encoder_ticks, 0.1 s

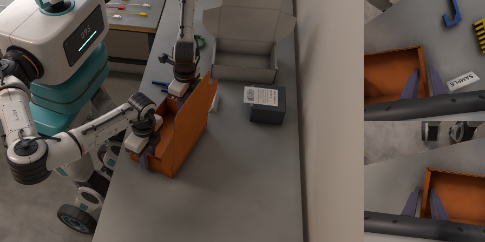R joints 99 44 -103 112 93 -82 74, 418 -181 32, 0 -1 -100, 13 99 -1, 28. L joints 111 16 -117 95 109 -68 64, 448 48 40, 0 0 -100, 11 99 0, 28. Torso joints 340. Base. Camera 761 -732 1040, -24 58 -78, 92 38 0
3172,2553,874,3323,3108,1121,2890,28,3306,2227,718,3130,3290,1272,2781,28,340,0,0,2048

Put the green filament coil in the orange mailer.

3174,2553,876,3323,3110,1118,2890,28,3306,2228,718,3130,3290,1272,2781,28,340,0,0,2048
